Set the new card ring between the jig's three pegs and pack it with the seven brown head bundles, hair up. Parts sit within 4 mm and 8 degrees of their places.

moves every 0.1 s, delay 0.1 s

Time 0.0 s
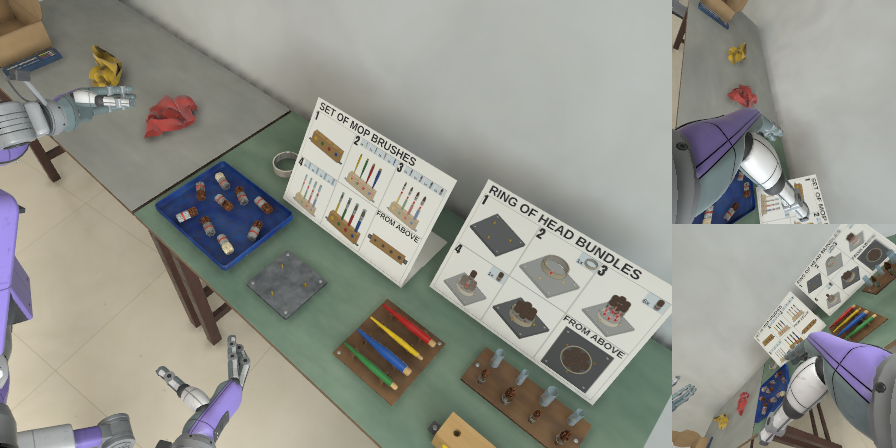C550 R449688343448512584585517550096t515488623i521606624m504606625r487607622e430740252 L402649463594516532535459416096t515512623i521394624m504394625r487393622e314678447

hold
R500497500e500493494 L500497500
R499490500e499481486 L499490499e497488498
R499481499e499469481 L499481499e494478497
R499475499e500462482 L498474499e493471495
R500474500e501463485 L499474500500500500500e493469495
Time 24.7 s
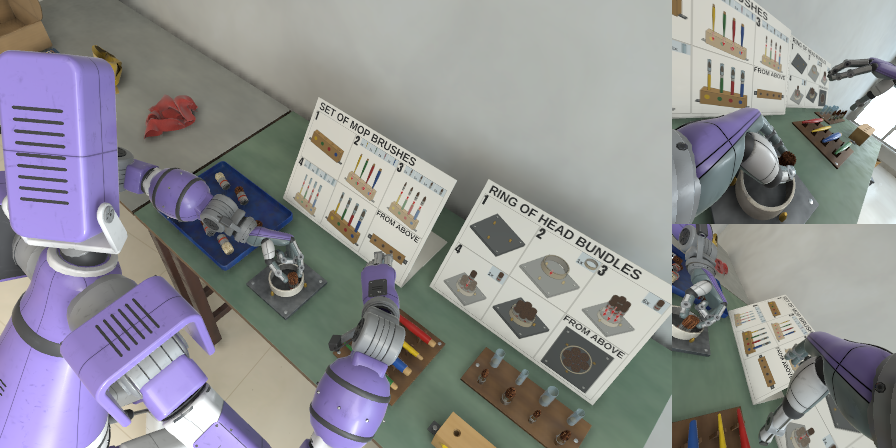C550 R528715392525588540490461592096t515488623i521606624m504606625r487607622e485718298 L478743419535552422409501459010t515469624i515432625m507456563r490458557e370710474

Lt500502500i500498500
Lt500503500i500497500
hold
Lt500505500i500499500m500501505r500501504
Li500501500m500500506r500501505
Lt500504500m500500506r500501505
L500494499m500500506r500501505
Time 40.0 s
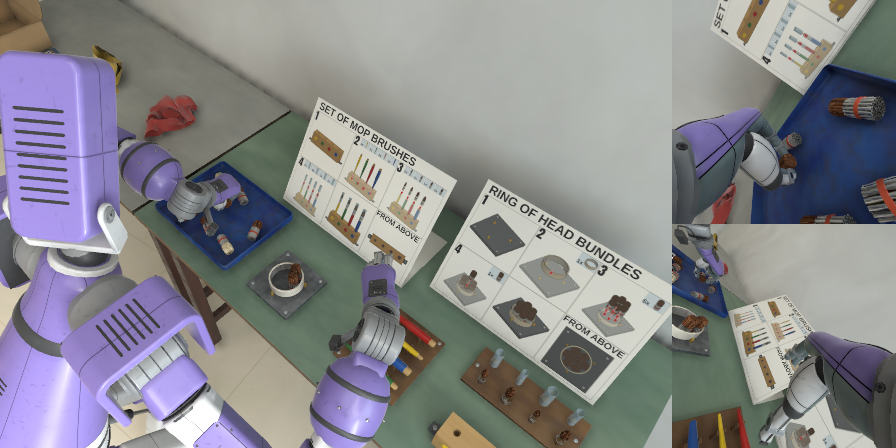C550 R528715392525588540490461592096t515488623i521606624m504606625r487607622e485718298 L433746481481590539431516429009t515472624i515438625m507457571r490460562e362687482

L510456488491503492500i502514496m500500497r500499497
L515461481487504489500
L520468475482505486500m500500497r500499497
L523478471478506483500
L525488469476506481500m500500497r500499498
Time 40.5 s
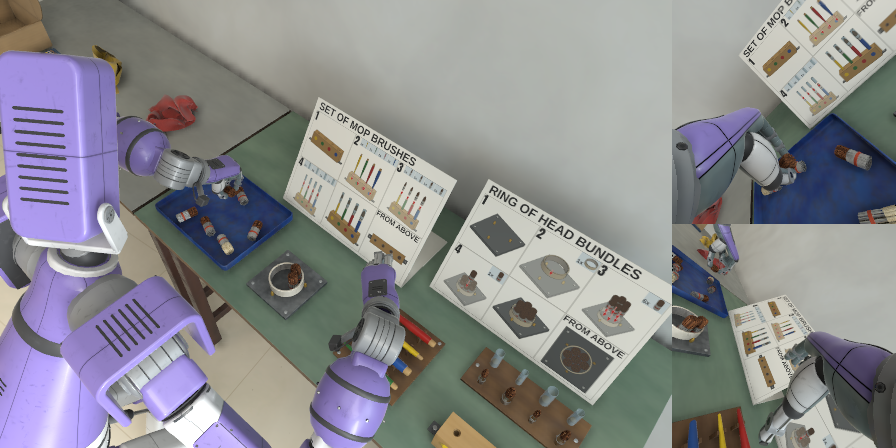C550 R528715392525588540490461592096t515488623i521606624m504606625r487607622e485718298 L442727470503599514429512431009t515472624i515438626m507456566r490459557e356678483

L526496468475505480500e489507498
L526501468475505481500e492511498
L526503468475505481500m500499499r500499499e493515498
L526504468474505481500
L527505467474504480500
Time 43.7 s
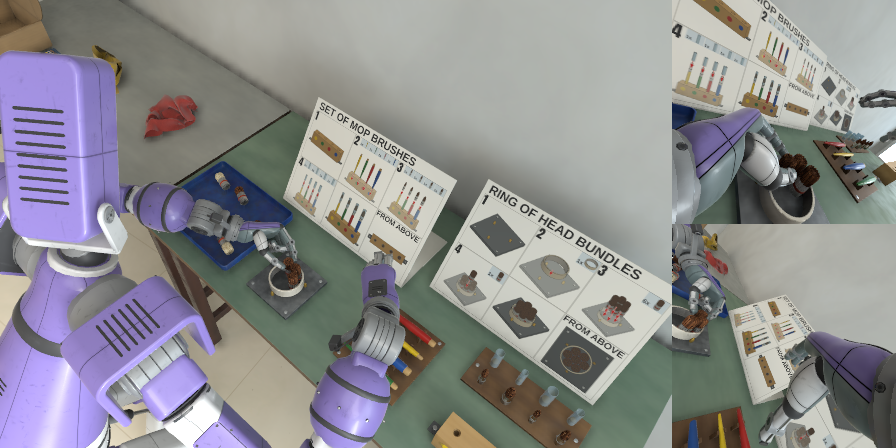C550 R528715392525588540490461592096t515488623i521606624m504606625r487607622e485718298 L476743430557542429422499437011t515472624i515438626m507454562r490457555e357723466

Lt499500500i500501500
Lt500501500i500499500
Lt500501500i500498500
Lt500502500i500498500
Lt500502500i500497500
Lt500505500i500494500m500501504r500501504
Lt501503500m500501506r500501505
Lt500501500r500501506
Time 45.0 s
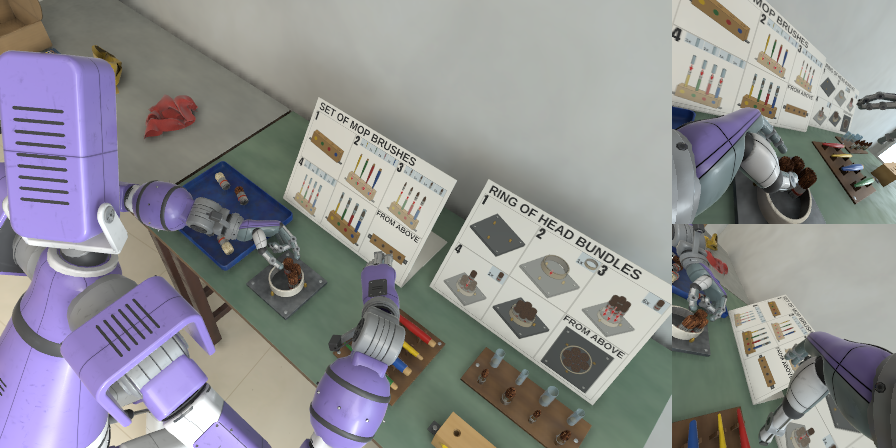C550 R528715392525588540490461592096t515488623i521606624m504606625r487607622e485718298 L476739430557542429422499437019t515477624i515429626m506456572r490459566e357720468

L489473521506503504500
L483480530509503507500
L478487540512504509500m500500501
L474494547514506511500
L472499551515506511500
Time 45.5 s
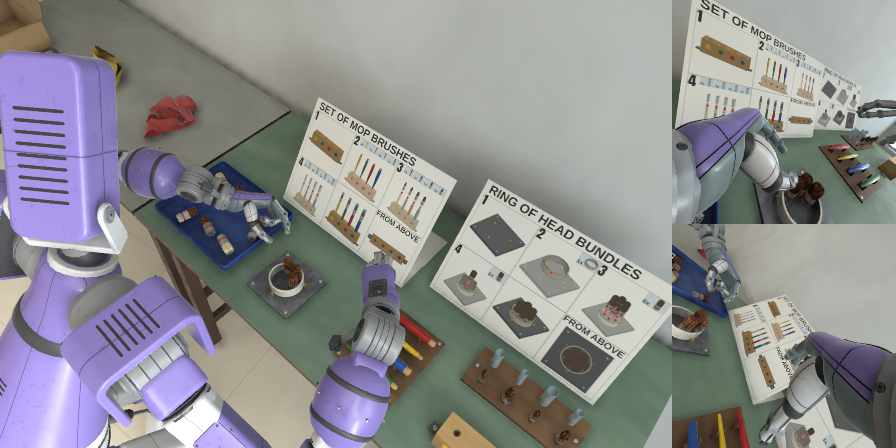C550 R528715392525588540490461592096t515488623i521606624m504606625r487607622e485718298 L468729444547558434419499441019t515477624i515429626m506456574r490460566e350698478

L471501552516506511500
L471503551517507510500
L471505552517507510500
L472508551517506510500
L472511550517506510500
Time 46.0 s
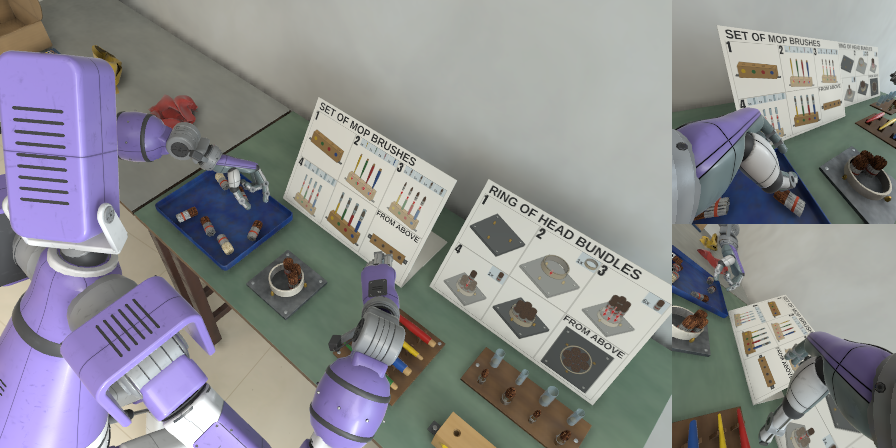C550 R528715392525588540490461592096t515488623i521606624m504606625r487607622e485718298 L454731469530580448414500450019t515477624i515429626m506456574r490460566e343688479

L473513547516506509500
L476514541514505507500
L481513533512504506500
L487510522509503504500
L492507514
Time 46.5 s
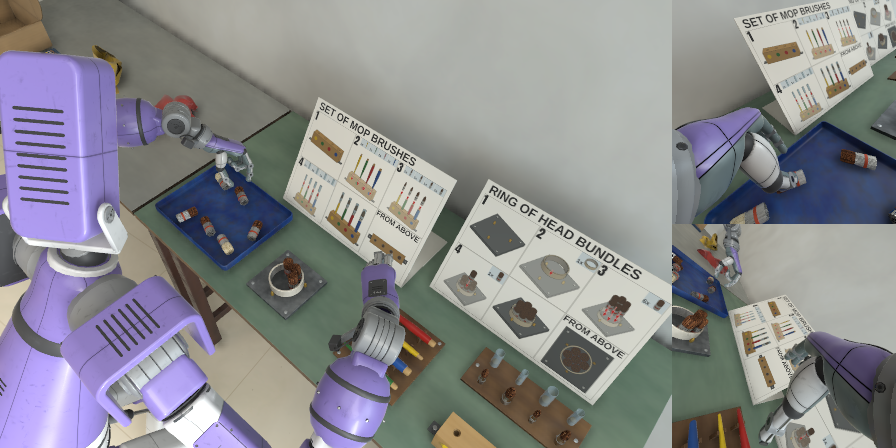C550 R528715392525588540490461592096t515488623i521606624m504606625r487607622e485718298 L440738494513594470409500458019t515477624i515429626m506456574r490460566e339687478

L497504506503500501500
L500501501
hold
hold
hold
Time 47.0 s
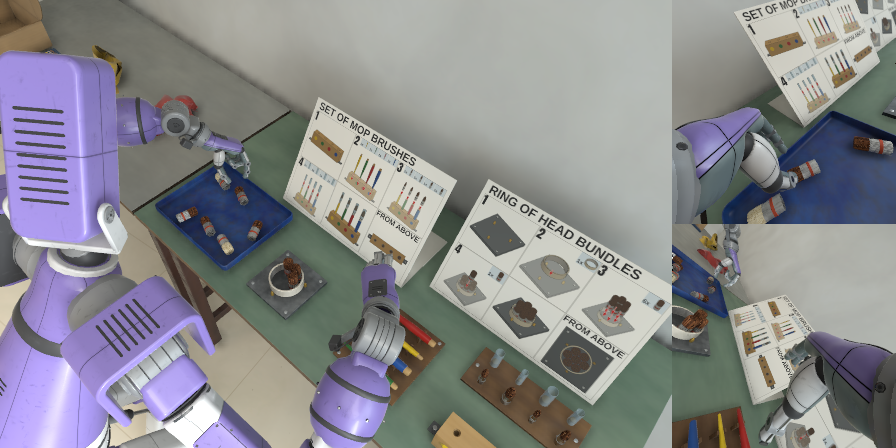C550 R528715392525588540490461592096t515488623i521606624m504606625r487607622e485718298 L438740496512596474409500459019t515477624i515429626m506456574r490460566e339687478

L500511500t500502500i499498499
L500522500499500500500
L500527499i500499500
L500523500e503505500
L500517500
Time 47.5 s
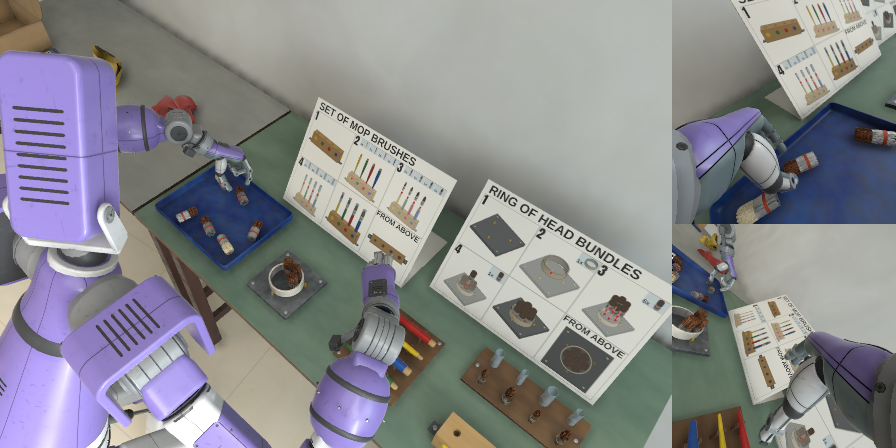C550 R528715392525588540490461592096t515488623i521606624m504606625r487607622e485718298 L438749496512595473409500459022t515479624i515428625m506456574r490460566e340690478

L500512500
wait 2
L500500500
hold
Lt500497500i499503500
Lt500495500i499506500
Li500506500
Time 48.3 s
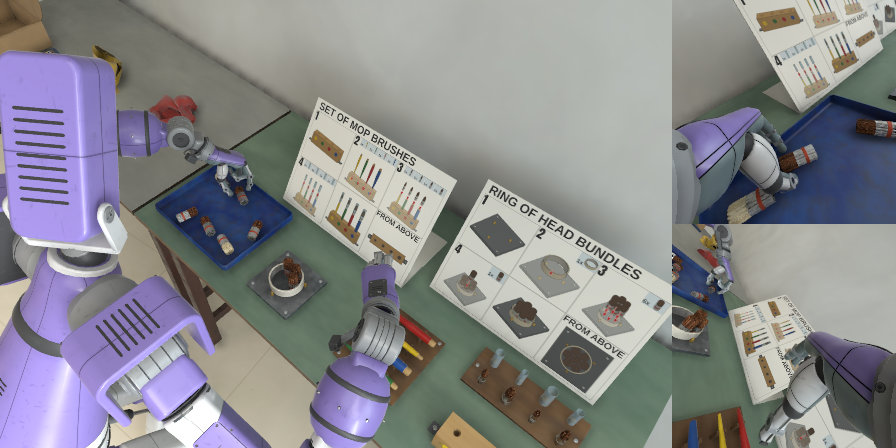C550 R528715392525588540490461592096t515488623i521606624m504606625r487607622e485718298 L438752496512596473409500459020t515477624i515429626m506456574r490460566e341690478

Lt500496500i500507500
Lt500496500i501507500
Lt500496500i501506500
Lt501500500i500503499
Lt501495499i501507498m500500499r500500499
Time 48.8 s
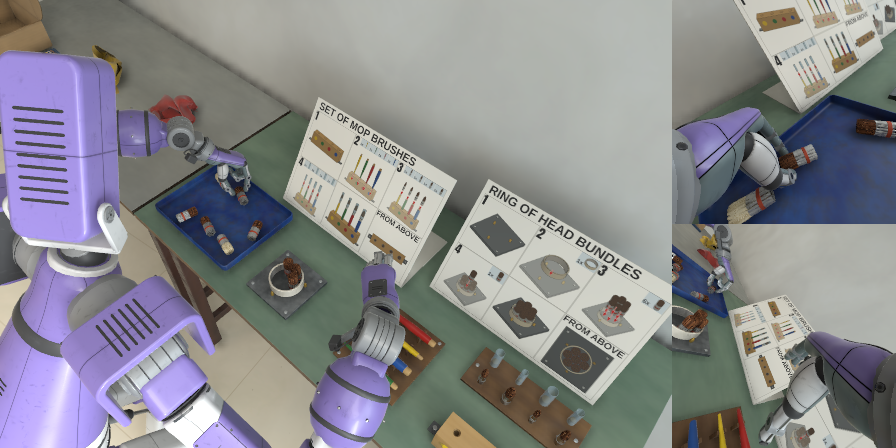C550 R528715392525588540490461592096t515488623i521606624m504606625r487607622e485718298 L438752496512596473409500459011t515473625i515436626m506456574r490460566e341690478

Lt501489497i502512496m500500497r500500497
Lt501484495i502514495
L500498500t501485496m500500497r500500497
L500485500t501485496i502514496m500500497r500500497
L500471500m500500497
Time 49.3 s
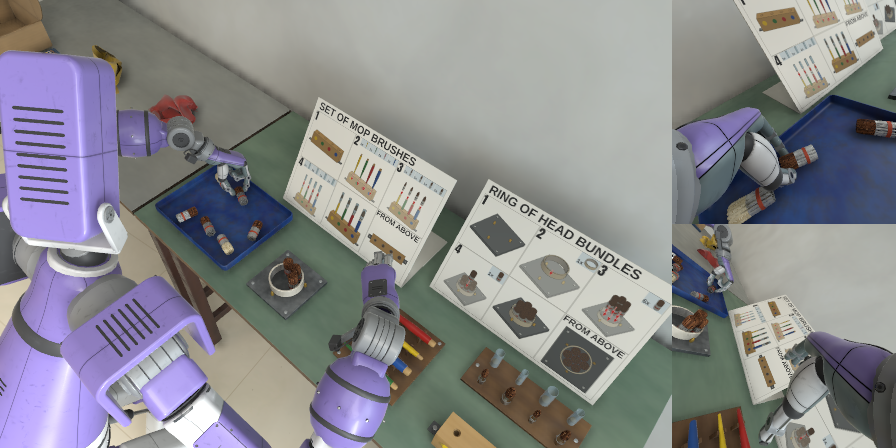C550 R528715392525588540490461592096t515488623i521606624m504606625r487607622e485718298 L438751496512596473409500459010t515472624i515438625m506456571r490459562e341690478

L501461497502496500500m500500497r500500497
L502456494503491501500
L503459489504485503500m500500497r500499497
L505465485505479505500
L508474482507474506500
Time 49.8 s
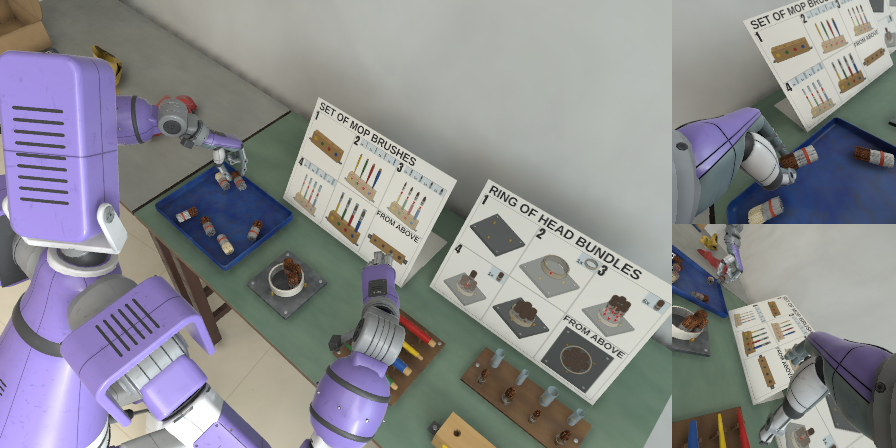C550 R528715392525588540490461592096t515488623i521606624m504606625r487607622e485718298 L439732493513597480417500445010t515472624i515438626m507456566r490459558e338683478

L509483481507470507500m500500497r500499498
L510492480507469508500e541497510
L510497479506468509500e552497510
L511500480505468510500
L510501480504468511500
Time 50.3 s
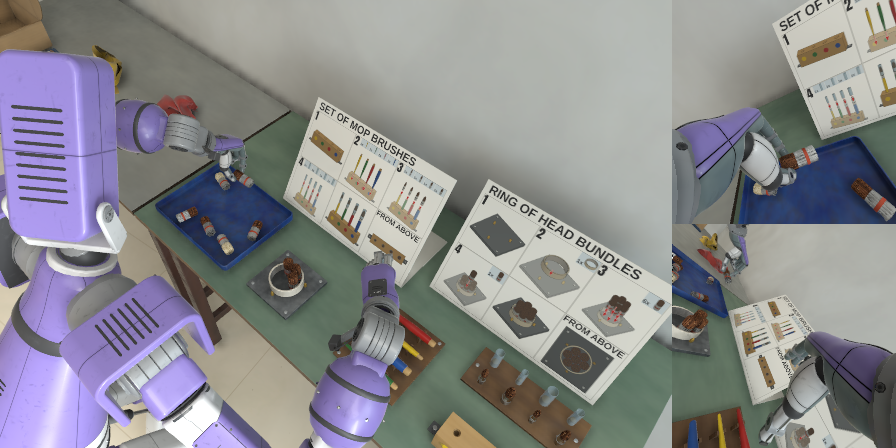C550 R528715392525588540490461592096t515488623i521606624m504606625r487607622e485718298 L443725484506600497457500410010t515472624i515438626m507456563r490458556e359682483

L511501479503468512500e568489498
L510502480501469512500e564478493
L510501481500469512500e561473488
L510501481498468513500e558471483
L510500481497468512500e552467479
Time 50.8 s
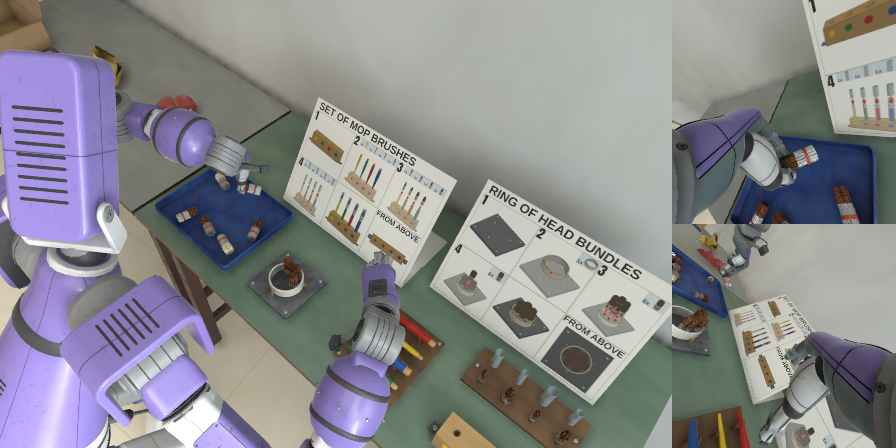C550 R527715392525588540490461592096t515488623i521606624m504606625r487607622e485718298 L448726474488599498512500401010t515472624i515438626m507456563r490458556e391672478

Re499499499 L510499482496469511500e545470476
Re499503502 L509500483495468510500e540477475
Re499504502 L509501483494468510500e535485476
L509501483493468509500e530489476
Re500499500 L508500483492469508500e526494479
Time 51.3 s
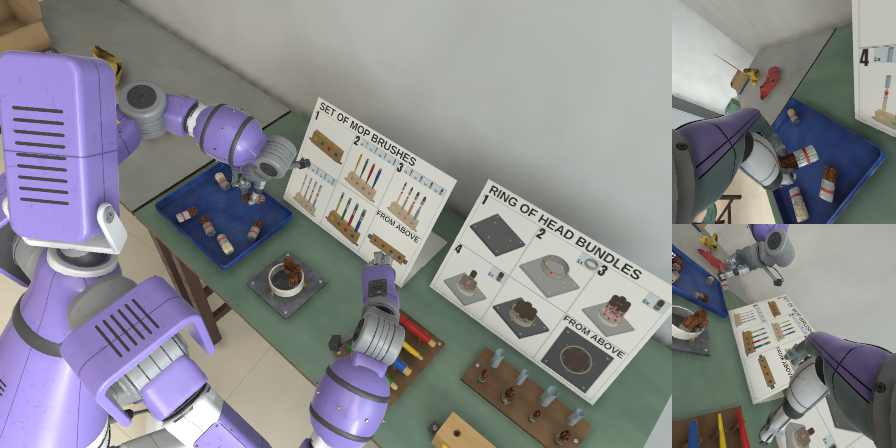C550 R528715392525588540490461592096t515488623i521606624m504606625r487607622e485718298 L452726464475595479564500423010t515472624i515438626m507456563r490458556e411661466

L507501484491469506500e521497482
L507501484490469506500e516501485
Re500499500 L507501483490468505500e511504491
Re499498499 L506501483489468503500e504508498
L505502483489468502500e496511507
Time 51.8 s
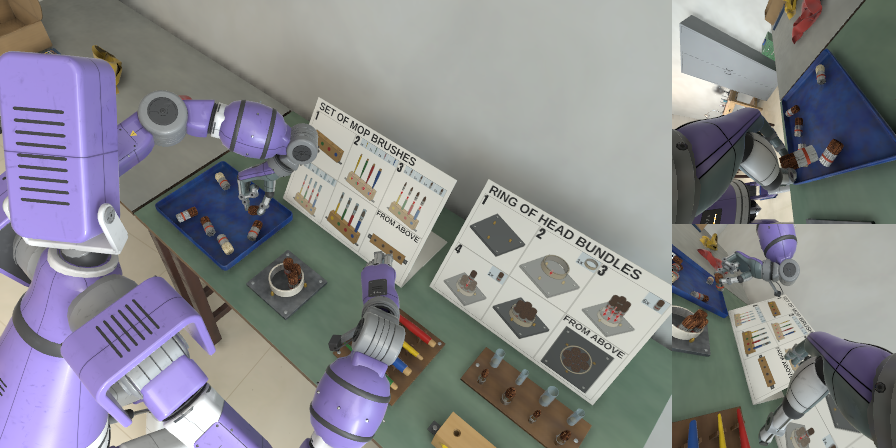C550 R528715392525588540490461592096t515488623i521606624m504606625r487607622e485718298 L456726456483588455593500464010t515472624i515438626m507456563r490458556e418661460

L505502483489469501500e488511513
L505502482488469500500e481508517
L504501482488469498500
L504501482488469497500
L503502481489468496500
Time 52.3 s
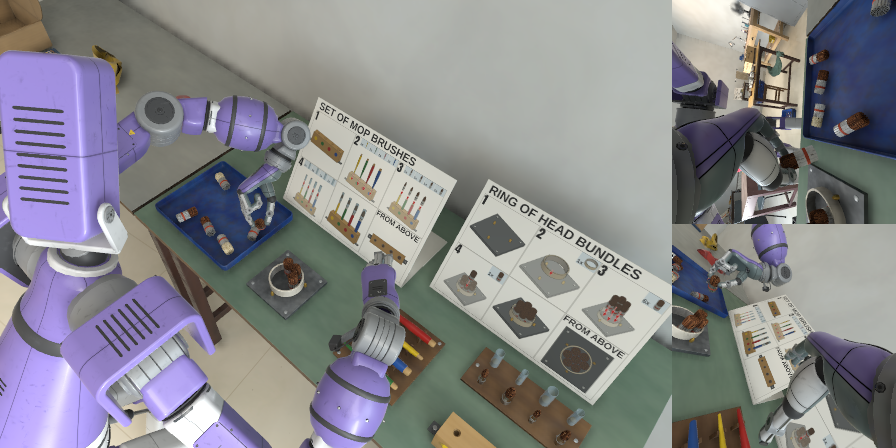C550 R528715392525588540490461592096t515488623i521606624m504606625r487607622e485718298 L460726445517576437597499525010t515472624i515438626m507456563r490458556e408665469

L504502480489468494500
L503502479490468493500
L503501479491468492500e453503520
L503501479492468491500e454503516
L504501478493468490500
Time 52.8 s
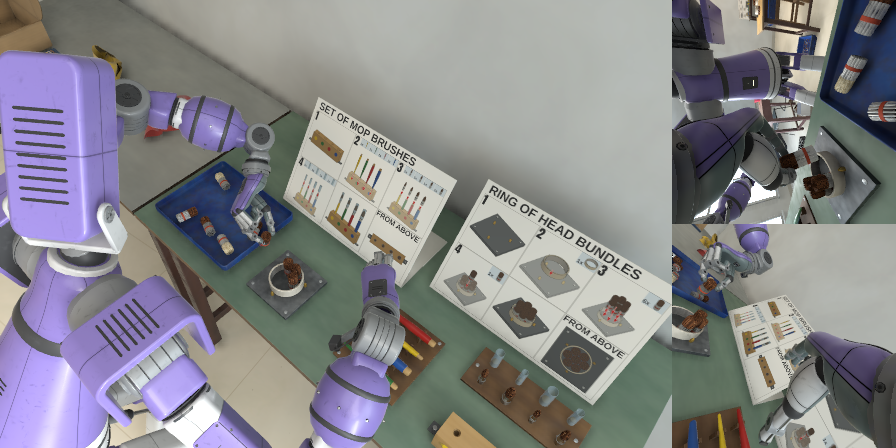C550 R528715392525588540490461591096t515488623i521606624m504606625r487607622e485718298 L464727436554563444572500570010t515472624i515438626m507456563r490458556e390667478

L504502477494469490500
L504502476495469489500
L505502476496469488500
L505502476498469487500
L505501476499469488500
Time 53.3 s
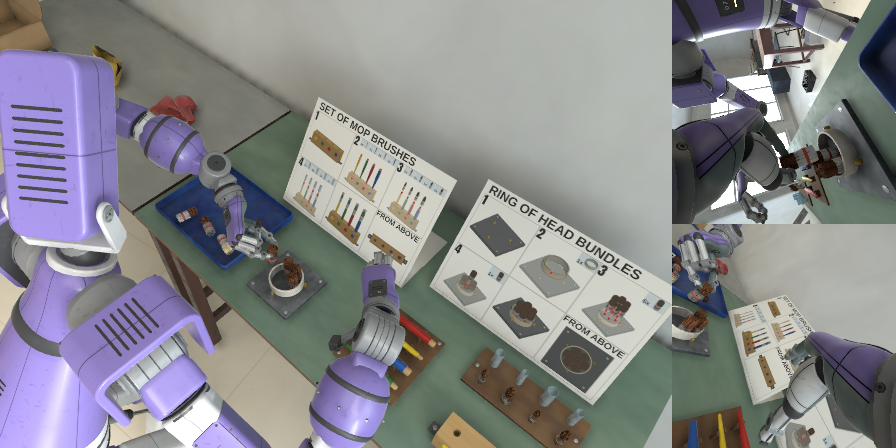C550 R528715392525588540490461592096t515488623i521606624m504606625r487607622e485718298 L468728425588545484517500598010t515472624i515438626m507456563r490458556e369677483

L505500478500472489500
L504500481501476490500
L503499486502482492500
L502498491502488494500
L501498495501494496500
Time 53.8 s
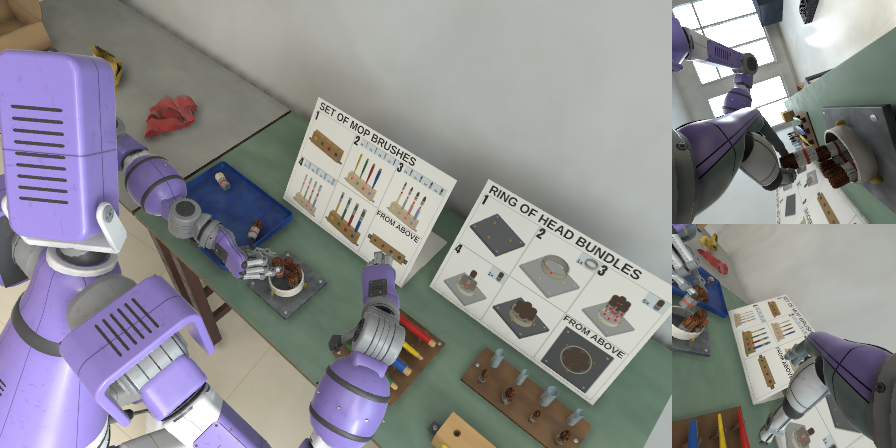C550 R528715392525588540490461592096t515488623i521606624m504606625r487607622e485718298 L471729418592532521477500597010t515472624i515438626m507456563r490458556e370692481

hold
hold
L500499500
hold
L500504500500500501500
L501512499500500502500
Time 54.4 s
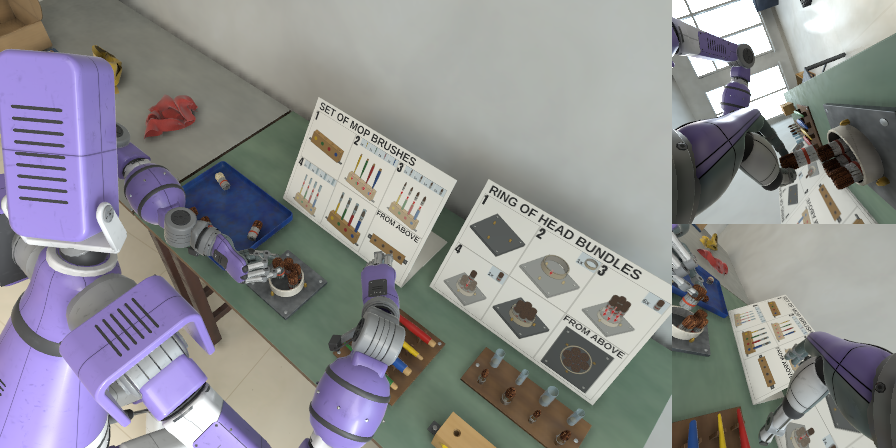C550 R528715392525588540490461592096t515488623i521606624m504606625r487607622e485718298 L471728417592529527472500596010t515472624i515438626m507456563r490458556e370696480

L501520499
L501525500500500501500
L501524499
L501520498
L502516497
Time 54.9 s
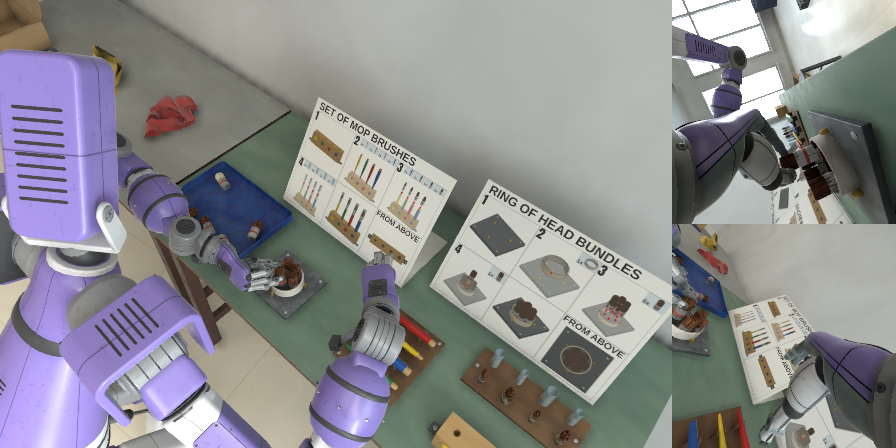C550 R528715392525588540490461592096t515488623i521606624m504606625r487607622e485718298 L471738416591531527472500596010t515472624i515438626m507456563r490458556e370703477

L502510497
L502506497
L501504498
L500503500
hold
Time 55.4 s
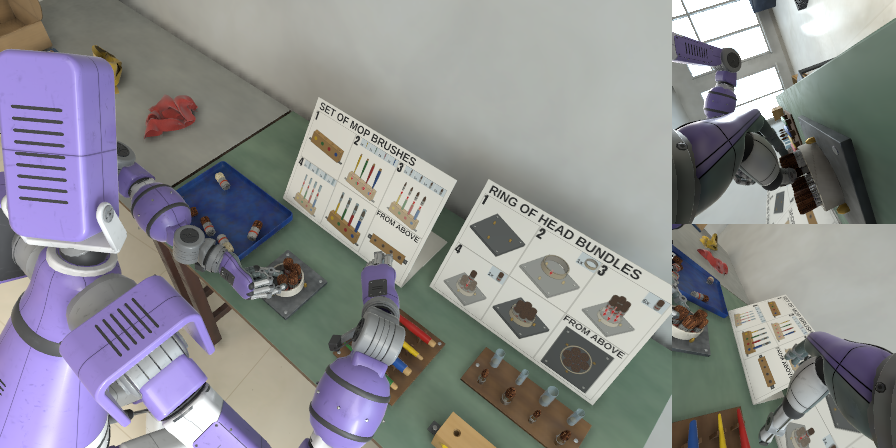C550 R528715392525588540490461592096t515488623i521606624m504606625r487607622e485718298 L472743415591531527472500596010t515472624i515438626m507456563r490458556e370708475

L500500500
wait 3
Lt502489497i502511496r500499500
Lt501496499i501504499r500499500
Lt500501500i500499500r500501500
Li499499500r500501500
